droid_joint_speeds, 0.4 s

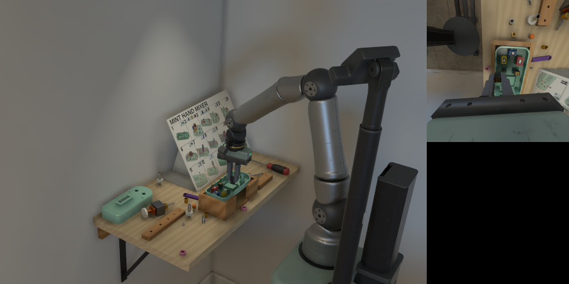R joints 20 11 9 120 -2 49 73, 436 -79 136, 0 0 -100, 99 14 0, 14. Torso joints 529. Base. Camera -376 1331 1080, 48 -75 -44, -83 -55 4

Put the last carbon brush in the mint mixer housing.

[-0.05, 0.17, -0.05, -0.04, -0.03, -0.14, 0.29, 1.00, 0.000, 0.000, 0.000, 0.000]
